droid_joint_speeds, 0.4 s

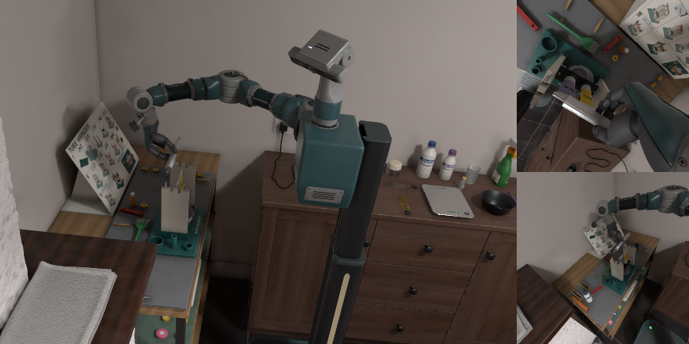R joints 89 39 -92 72 93 -109 38, 515 -226 298, -84 -6 -55, 55 -18 -82, 17, tips 15 32 124, 23 63 126, 6 63 125, -10 43 56, -22 42 51. Torso joints 774. Base. Camera 239 1293 1194, -1 -85 -52, -99 -5 10

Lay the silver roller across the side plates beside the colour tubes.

[-0.18, 0.10, 0.02, 0.19, 0.12, 0.39, -0.07, 0.98, 0.000, 0.000, 0.000, 0.000, 0.000, 0.000, 0.000, 0.000, 0.000, 0.000, 0.000, 0.000, 0.000, 0.000, 0.000, -0.001, 0.000, 0.000, 0.000]
